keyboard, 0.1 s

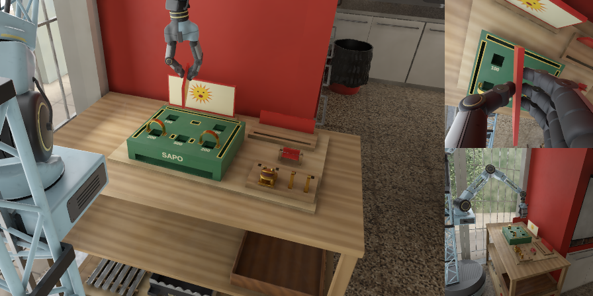R -103 493 1205, 11 99 -1, 99 -11 1, 4, tips 0 -16 175, 30 11 178, 0 11 177, -30 11 178. Camera 777, 2 56 83, 100 -4 0

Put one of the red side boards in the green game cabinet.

> a20 r2 e4 x4
